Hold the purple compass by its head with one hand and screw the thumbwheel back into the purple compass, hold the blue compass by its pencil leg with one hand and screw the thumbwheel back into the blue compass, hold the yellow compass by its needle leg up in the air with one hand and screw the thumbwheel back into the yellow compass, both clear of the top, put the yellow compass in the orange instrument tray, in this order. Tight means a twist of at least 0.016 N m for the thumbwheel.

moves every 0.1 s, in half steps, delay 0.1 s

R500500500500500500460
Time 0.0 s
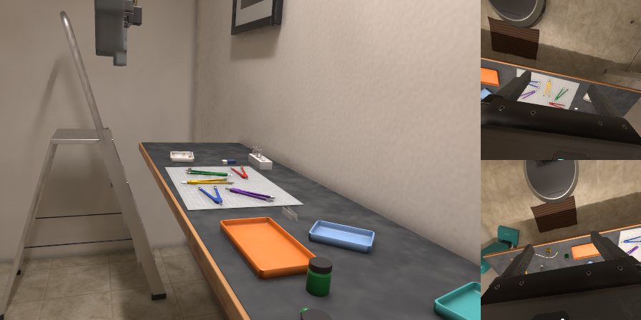C512 R465499339500600500465500594110e501415290 L430500459500600500465500594110e371412447

R510506495500504500460e502498491
R526516486500510500460e506494478
R550530475500520500460e521502465
R569540468500530500460
R580548462500538500465
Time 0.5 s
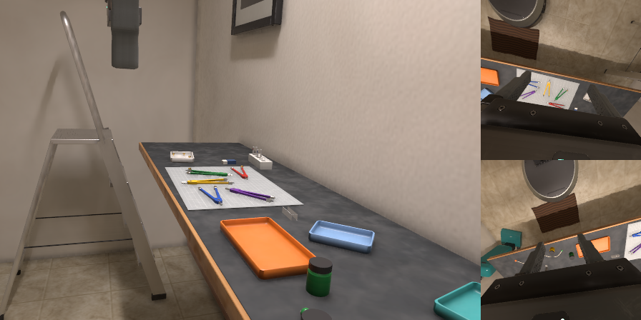C512 R472503336500600500474500597056e503415286 L430500459500600500465500594110e371412447

R584550460500544500500
R581550460500546500500
R580548462501548499500
R579548463501550499500
R580548462501550499500
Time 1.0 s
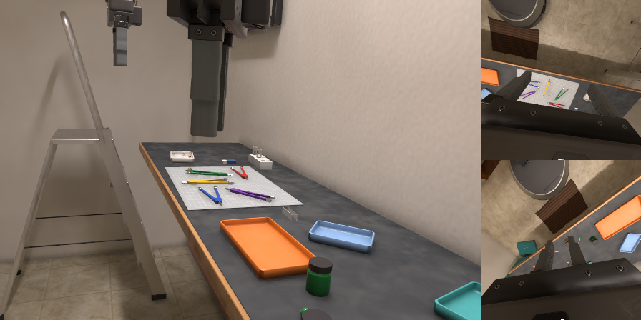C512 R493516326500600500513500599028e514425274 L430500459500600500465500594110e371412447

R581550460500548500500
R583550461500546500500
R579546463499542499500
R570542466500536497500
R561536471501528499500
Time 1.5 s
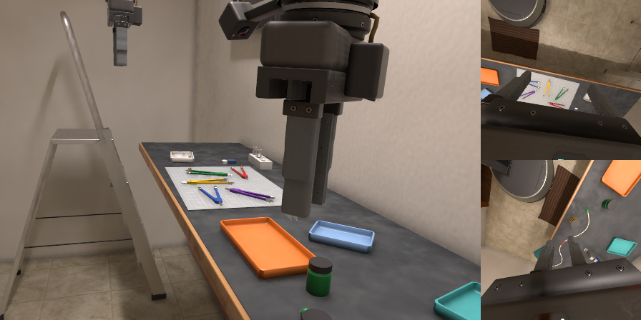C512 R513528317499600500550501586028e522437261 L430500459500600500465500594110e371412447

R548530476500520500500
R532518486500512500500
R514508494
hold
R500500500
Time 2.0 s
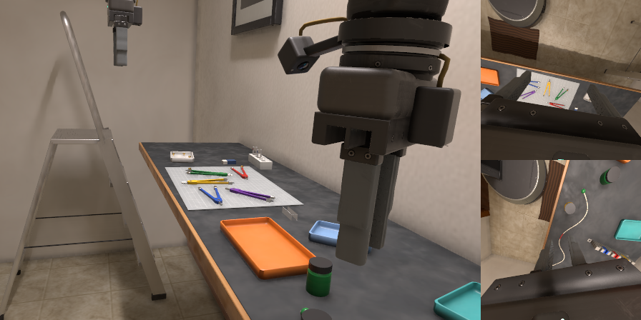C512 R521533313499600500561500579028e524443256 L430500459500600500465500594110e371412447

hold
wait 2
L497504500497498497500
L495510503496496496500
L492518503493494493500
L492524503491494492500
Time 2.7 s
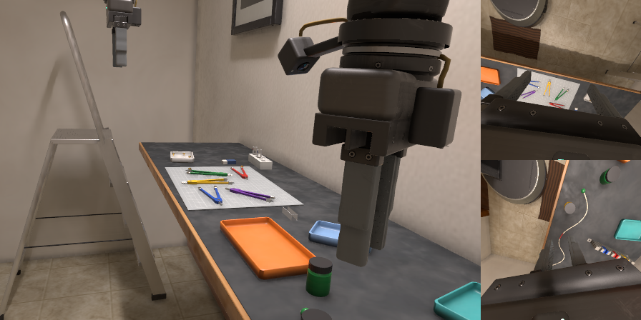C512 R521533313500600500561500579028e524443256 L430501459501600499464502593110e370413448

L493530502488494489500
L494538500485492487500
L498546496482492484500
L504554490481492483500
L510560482478494483500
